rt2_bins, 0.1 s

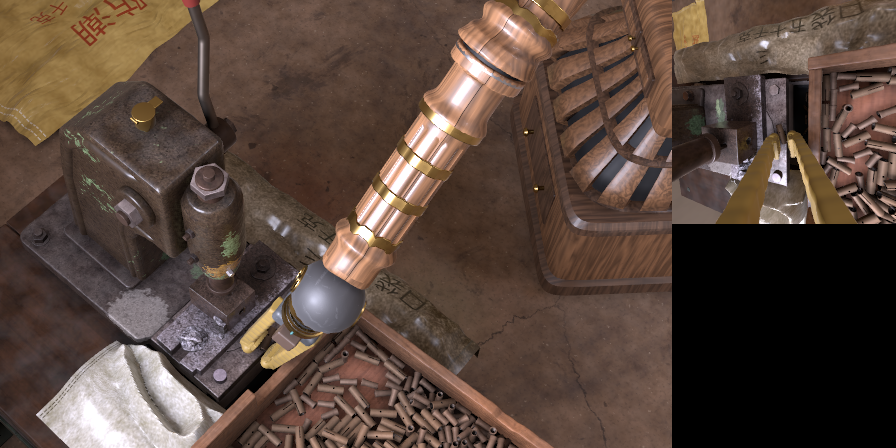R 888 596 617, 27 -20 -94, -75 57 -34, 16. Camera 878 1294 2217, -6 -49 -87, -100 7 3

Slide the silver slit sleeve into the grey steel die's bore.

0 128 127 128 128 128 128 226
